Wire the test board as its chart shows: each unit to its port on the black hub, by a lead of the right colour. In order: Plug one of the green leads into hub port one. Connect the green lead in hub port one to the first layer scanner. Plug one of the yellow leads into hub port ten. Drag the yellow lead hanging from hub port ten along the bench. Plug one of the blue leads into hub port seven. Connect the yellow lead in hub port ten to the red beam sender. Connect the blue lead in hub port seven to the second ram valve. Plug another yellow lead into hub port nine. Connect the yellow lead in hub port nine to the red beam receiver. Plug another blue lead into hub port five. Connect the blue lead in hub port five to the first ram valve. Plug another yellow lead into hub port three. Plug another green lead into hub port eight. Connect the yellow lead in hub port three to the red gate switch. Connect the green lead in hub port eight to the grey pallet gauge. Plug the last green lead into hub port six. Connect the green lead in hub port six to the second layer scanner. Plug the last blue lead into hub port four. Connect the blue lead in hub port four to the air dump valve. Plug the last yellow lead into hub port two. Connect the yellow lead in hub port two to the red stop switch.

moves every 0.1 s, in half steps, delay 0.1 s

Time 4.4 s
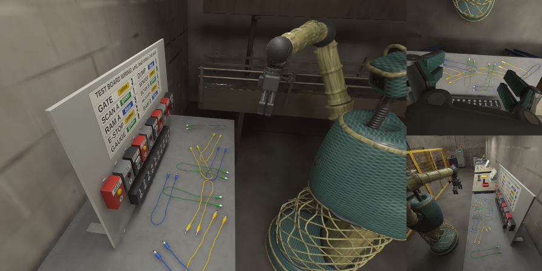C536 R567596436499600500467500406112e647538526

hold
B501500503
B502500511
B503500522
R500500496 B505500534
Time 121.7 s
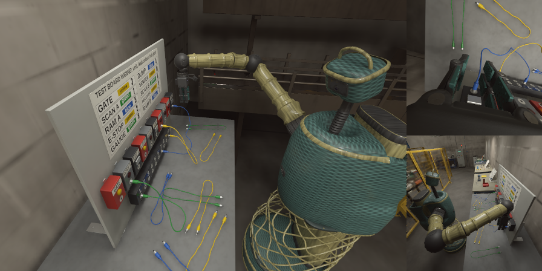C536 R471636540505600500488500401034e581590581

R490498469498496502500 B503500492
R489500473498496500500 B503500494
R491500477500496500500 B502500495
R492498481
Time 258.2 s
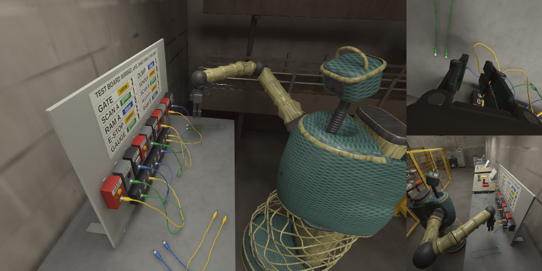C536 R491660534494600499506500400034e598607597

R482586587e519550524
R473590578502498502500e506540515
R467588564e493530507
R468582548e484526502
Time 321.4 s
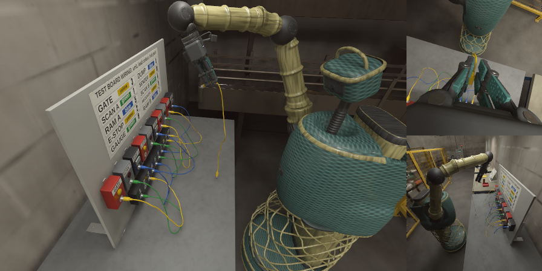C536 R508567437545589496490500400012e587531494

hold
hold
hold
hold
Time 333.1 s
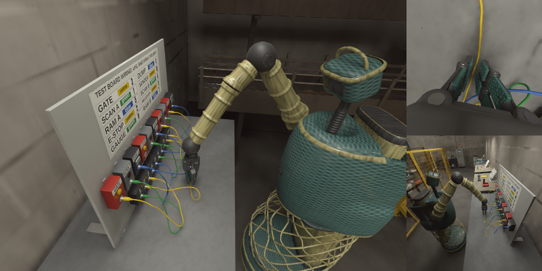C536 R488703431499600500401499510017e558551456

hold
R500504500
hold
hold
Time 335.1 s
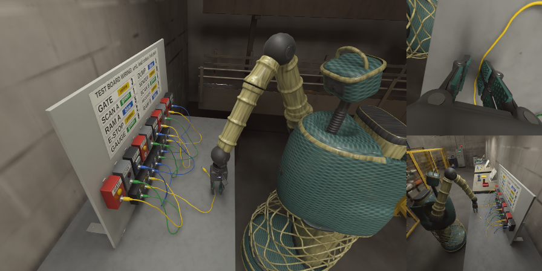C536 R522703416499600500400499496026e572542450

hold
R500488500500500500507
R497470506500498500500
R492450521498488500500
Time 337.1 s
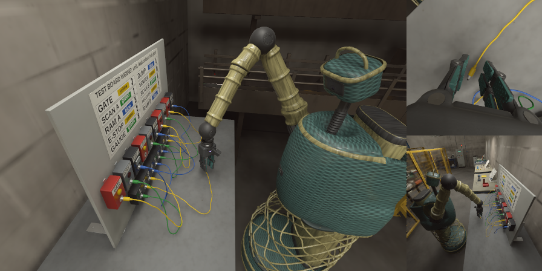C536 R508694448502600496415500447024e566543495

R496524500500528500500
R500528500500518502500e483508476
R500530500e480512484
R500526500e482512488
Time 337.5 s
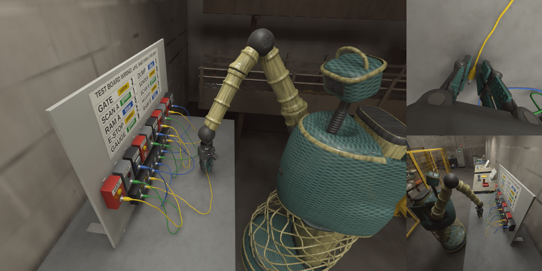C536 R507701448501600496409499460023e563544490

R502518500e487510492
R502508498500500500500e493504495
R500504498e496504498
Re498504500
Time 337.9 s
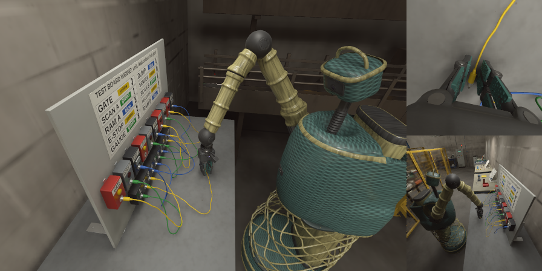C536 R507703448501600496409499460023e561545488

R500504498500500500490
R500504500500500500490
R500504500498500500490
R500502500498500500487
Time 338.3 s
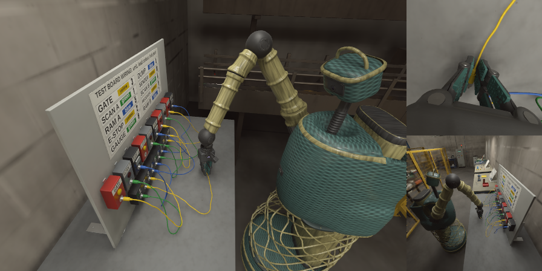C536 R507703448501600496409499460013e561545488

hold
hold
hold
hold
R498488496
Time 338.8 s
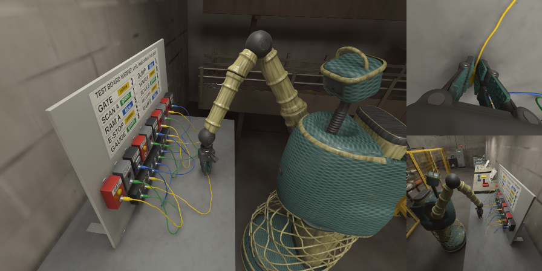C536 R507703448501600496408499460012e561545488

R491470493
R478448483500496500500
R464434470500490498500e514492518
R449428460500476498500e503500526
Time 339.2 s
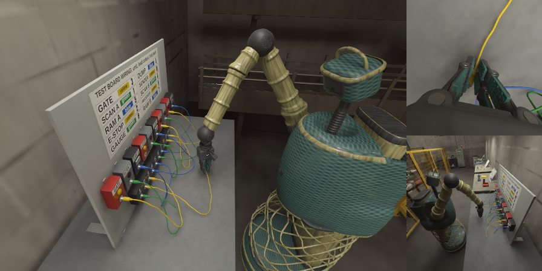C536 R504695446501600496409499458012e565543491

R442426453500460500500e491508527
R442426451500448500500e483514528
R444426452500444500500e479520527
R444428454500444500500e475524523
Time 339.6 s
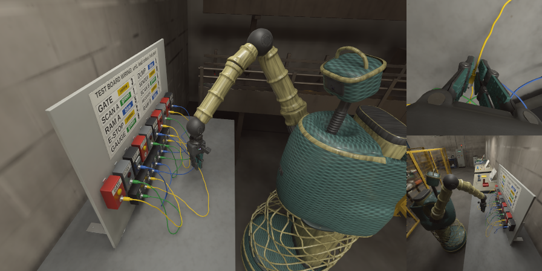C536 R492678435503600497428500431012e562546496

R442430455500444500500e470526516
R438430455500444500500e465528508
R436430455500444500500e464530500
R432432456500448500500e461532491
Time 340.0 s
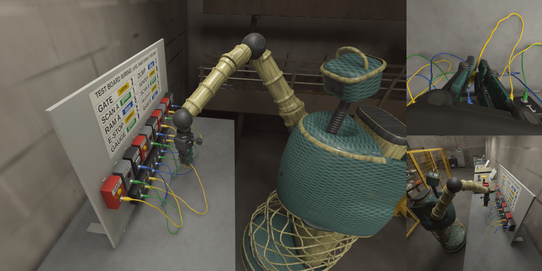C536 R479662426504600499463500407012e555552498

R426436459500456500500e459532481
R421446467500472502500e460532473
R424460475500488502500
R440478487
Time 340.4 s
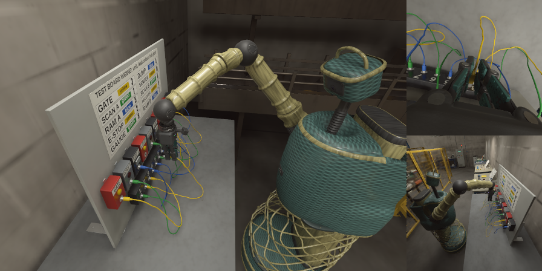C536 R462648418504600500489500401012e546559493

R459492495
R480500498
hold
hold
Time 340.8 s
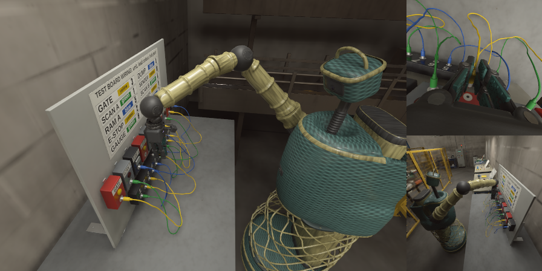C536 R455646417504600500490500401012e544561490

hold
R487496495
R475494493
R473498495
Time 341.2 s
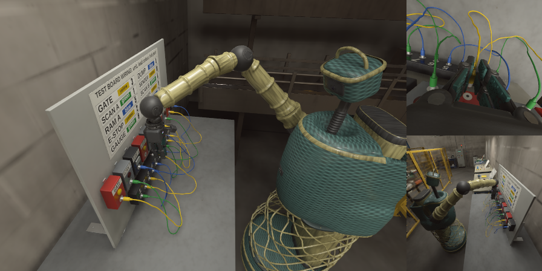C536 R453645416504600500490500401012e542563488

R480500498
R482498502
R484498502
R480500500
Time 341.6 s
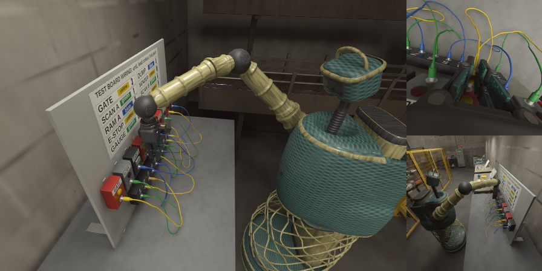C536 R449645416504600500490500401012e540565486

R478500501
R480500500
hold
R488500499
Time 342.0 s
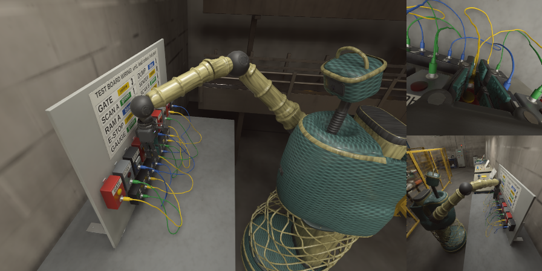C536 R447645416505600500489501401012e539566485

hold
hold
R496500498
R502500498e504496514
Re501500512
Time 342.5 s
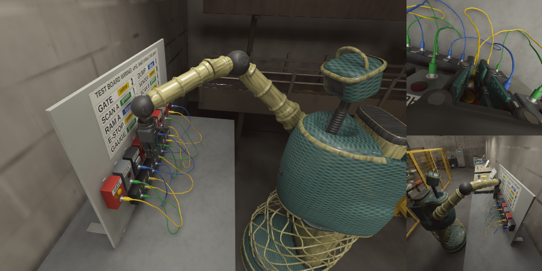C536 R447645416504600500489501401012e539566487

R502498498498498500500
hold
R502498498
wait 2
R502498498500500500521
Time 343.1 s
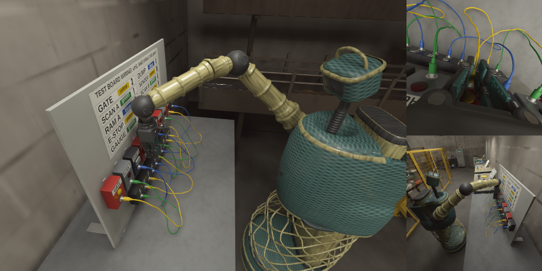C536 R447645416504600500490500401012e539566487

hold
hold
hold
hold
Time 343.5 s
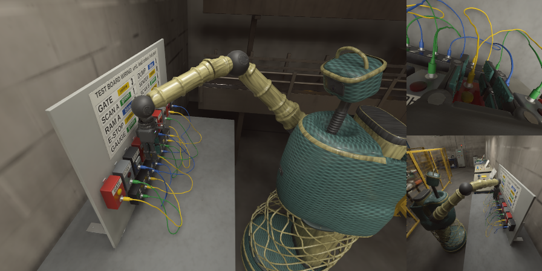C536 R447645416504600500490500401033e539566487

hold
hold
R510486499
R524470499
R550454498
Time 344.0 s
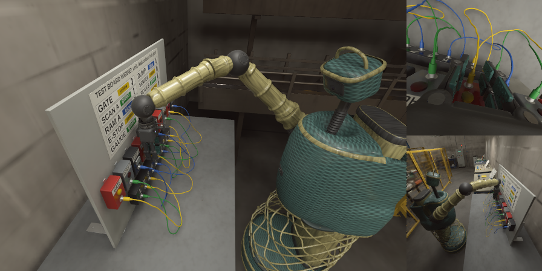C536 R449643416504600500490500401033e541564488

R572444495
R590438495500500502500
R602436494e572438532
R610438495500500502500e575442535
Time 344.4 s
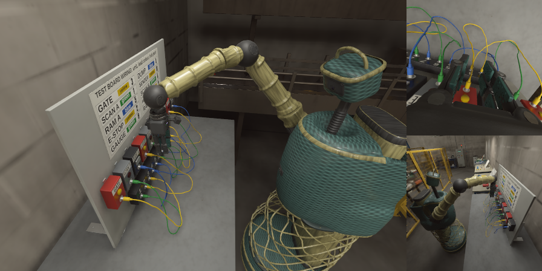C536 R465631415502600500490500401033e556550493

R610444497e578446531
R612450497500500500500e580450529
R614456496500500500540e580454531
R617470498500500500540e578460531
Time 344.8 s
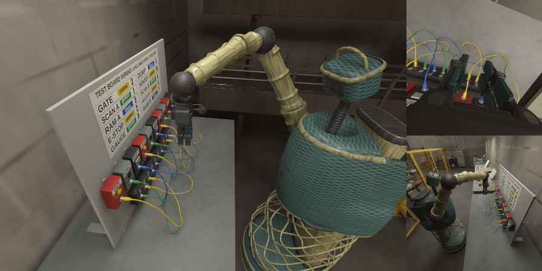C536 R490620414500600499490499401034e574539501

R613488500502500500540e572468530
R591516501502500500540
R561540503500500498534
R523542503
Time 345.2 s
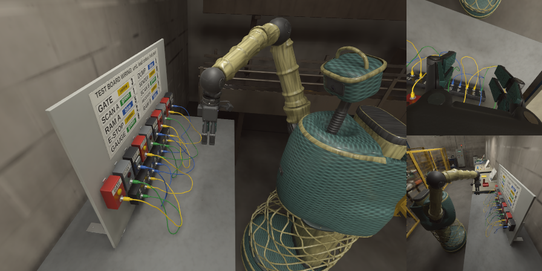C536 R512620414499600500490500400100e586533505

R495530505
R490516501
hold
hold
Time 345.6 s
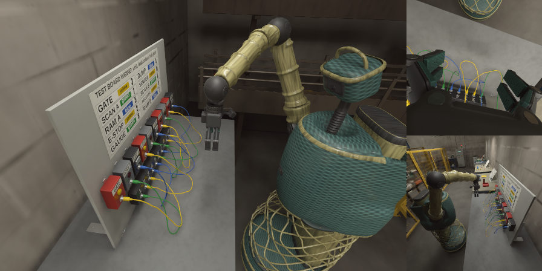C536 R512625415500600500490500401112e584534505

hold
hold
hold
hold
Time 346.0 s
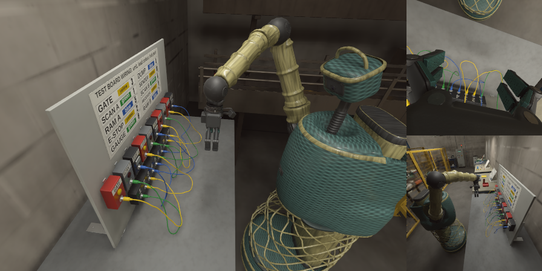C536 R512625415500600500490500401112e584534505

hold
hold
hold
hold
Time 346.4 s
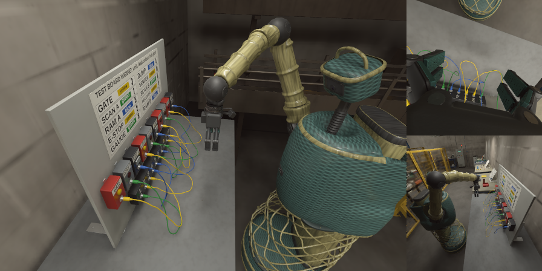C536 R512625415500600500490500401112e584534505

done
